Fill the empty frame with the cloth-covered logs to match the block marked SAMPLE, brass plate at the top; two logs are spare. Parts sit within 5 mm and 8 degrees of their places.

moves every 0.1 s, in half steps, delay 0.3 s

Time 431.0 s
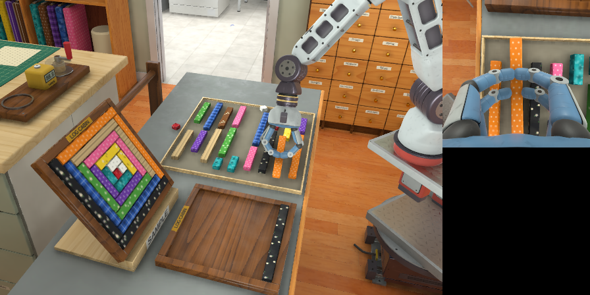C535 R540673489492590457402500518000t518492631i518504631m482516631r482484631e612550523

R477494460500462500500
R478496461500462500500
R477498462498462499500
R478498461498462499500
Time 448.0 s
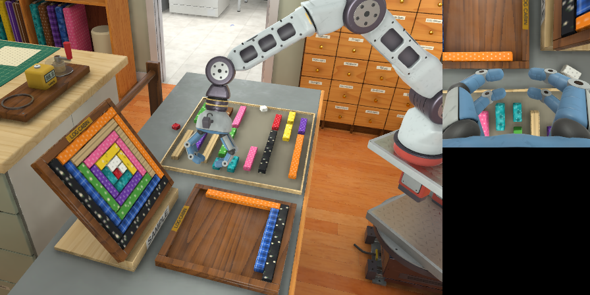C535 R487668477489590458404501526037t518474631i518526631m482526631r482474631e580577518

R441506598
R446512589
R456518576
R470520550
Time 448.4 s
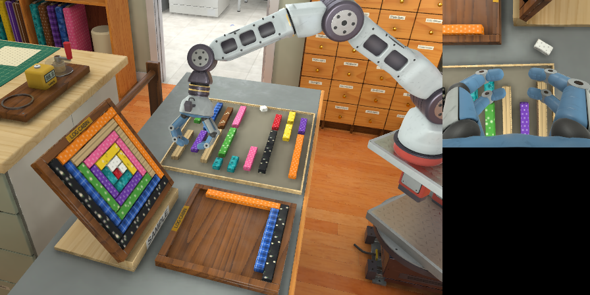C535 R476669495489590457403501526037t518474631i518526631m482526631r482474631e574585525

R484518525
R493512508
R497508505
hold
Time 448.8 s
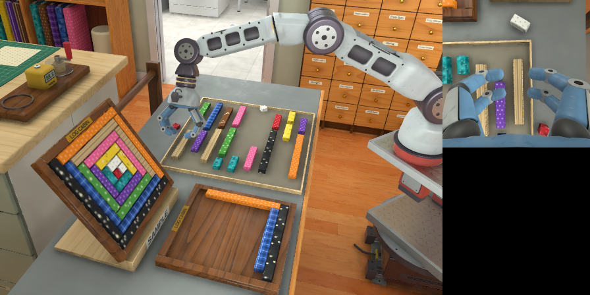C535 R467672511489590458403501526037t518474631i518526631m482526631r482474631e567597533

hold
hold
hold
hold
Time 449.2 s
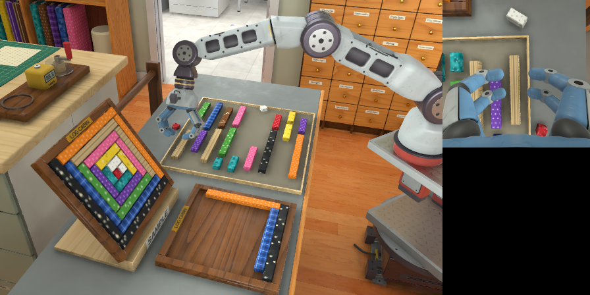C535 R466673512489590458403501526037t518474631i518526631m482526631r482474631e566599533

R505516503t500503500i500496500m500497500r500503500
R509530505502498501500t500505500i500495500m500495500r500505500
R507536504i500495500m500495500r500505500
R504528502t500503500i500495500m500495500r500505500
R502520501t500502500i500495500m500495500r500505500
R500508500t500502500i500495500m500495500r500505500
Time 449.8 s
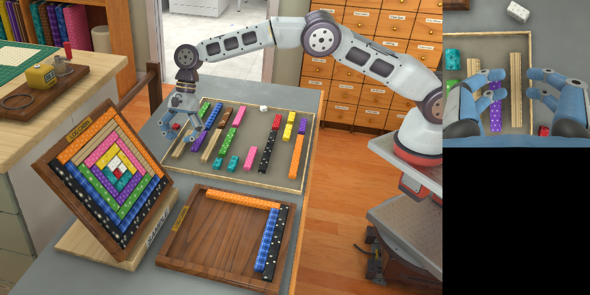C535 R467677513489590458403500525029t518477631i518523631m482523631r482477631e566598534

Rt500503500i500495500m500495500r500505500
Rt500504500i500495500m500495500r500505500
R500500500t500504500i500495500m500495500r500505500
Rt500504500i500495500m500500499r500500499
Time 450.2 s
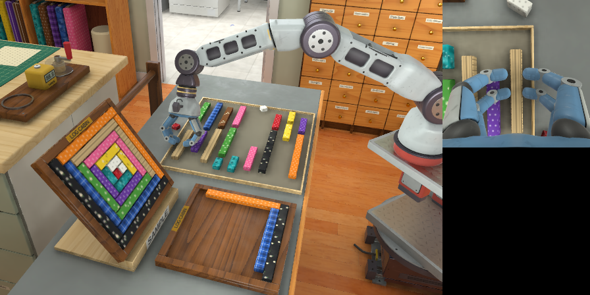C535 R468681513489590458403500525021t518480631i518517631m482517631r482483631e566599534

Rt500504500i500495500m500500499r500500499
Rt500504500i500495500
Rt500504500i500495500
Rt500504500i500495500
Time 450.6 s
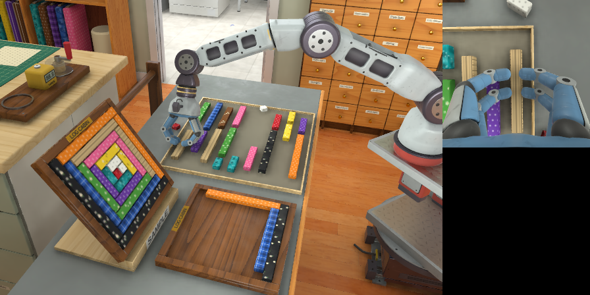C535 R468681513489590458403500525009t518486631i518511631m482516631r482484631e566599534

Rt500504500
Rt500504500
Rt500504500
Rt500504499
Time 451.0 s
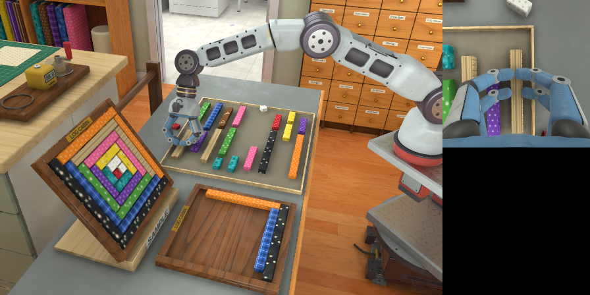C535 R468681513489590458403500525000t518490631i518506631m482516631r482484631e566599534

Rt500501498i500496497m500497498r500503498
Ri500495497m500496498r500504498
Rt500501498i500494497
R500492500
R500480500
R506464489500494500500
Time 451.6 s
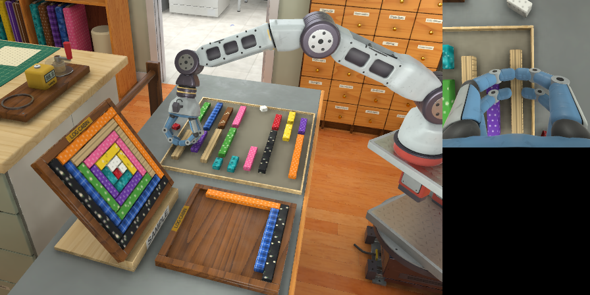C535 R468681513489590458403500525000t518492631i518505631m482516631r482484631e566599534

R515452476500486500500
R526456457500476500500
R535468444500468500500t500502499i500497498
R539482437498462499500
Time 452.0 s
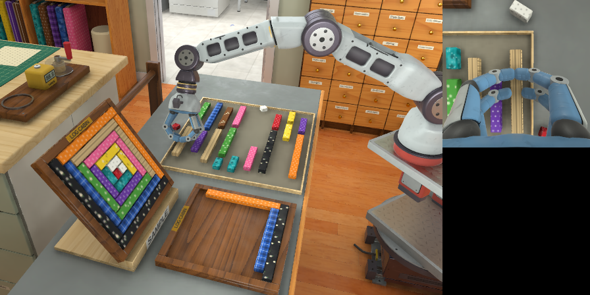C535 R468676511490590458403500523000t518492631i518504631m482516631r482484631e567598533

R539488437498462499500t500501499
R540494435501462498500
R540494435500460500500
R539498437500460500500
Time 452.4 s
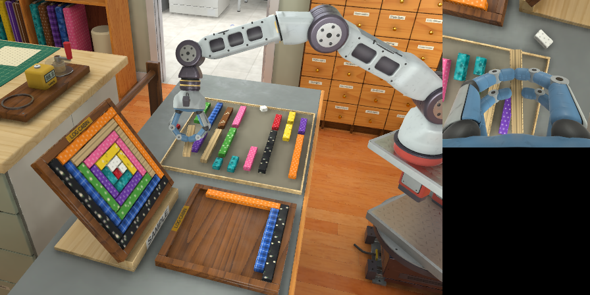C535 R476670500499590456400500500000t518492631i518504631m482516631r482484631e569593529

R540500440500462500500
R541500438501462498500
R539500437499462497500
R538502439499462497500
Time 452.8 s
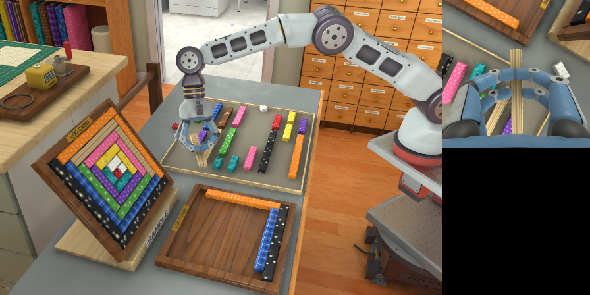C535 R484669488511590458404499473000t518491631i518504631m482516631r482484631e570592522

R538500439500462500500
R538498439500462500500
R538498439500462500500
R539500442500462500500i500498498
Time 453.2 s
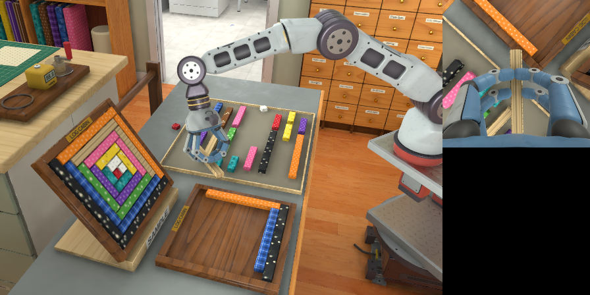C535 R494669474523590463416500446000t518491631i518504631m482516631r482484631e571592512

R539500442500462500500t500501499
R537502441500462500500
R537502441501460498500
R537504441501460498500
